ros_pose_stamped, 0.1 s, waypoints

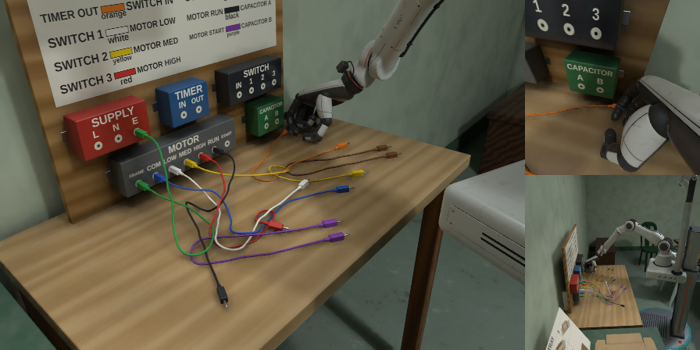R 770 68 0, -11 46 -88, 97 26 2, 6, tips 24 46 156, 26 86 155, 9 61 103, -14 57 93, -31 57 82. Base. Camera -188 637 497, 79 -37 -48, -44 -90 -4
pose: {position: {x: 0.7697, y: 0.0677, z: 0.0005}, orientation: {x: -0.588, y: -0.770, z: -0.156, w: 0.190}}
gripper: {position: 0.0063}
thumb: {thumb_x: 0.0244, thumb_y: 0.0458, thumb_z: 0.1559}
index: {index_x: 0.0260, index_y: 0.0862, index_z: 0.1546}
middle: {middle_x: 0.0093, middle_y: 0.0606, middle_z: 0.1029}
ring: {ring_x: -0.0140, ring_y: 0.0569, ring_z: 0.0928}
little: {little_x: -0.0309, little_y: 0.0570, little_z: 0.0820}
base: {forward: 0.0000, left: 0.0000, turn_left: 0.000}

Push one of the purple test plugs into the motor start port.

pose: {position: {x: 0.7688, y: 0.0684, z: -0.0044}, orientation: {x: -0.588, y: -0.770, z: -0.153, w: 0.194}}
gripper: {position: 0.0125}
thumb: {thumb_x: 0.0244, thumb_y: 0.0442, thumb_z: 0.1549}
index: {index_x: 0.0240, index_y: 0.0947, index_z: 0.1576}
middle: {middle_x: 0.0093, middle_y: 0.0615, middle_z: 0.1045}
ring: {ring_x: -0.0140, ring_y: 0.0572, ring_z: 0.0942}
little: {little_x: -0.0299, little_y: 0.0554, little_z: 0.0841}
base: {forward: 0.0004, left: 0.0001, turn_left: 0.000}
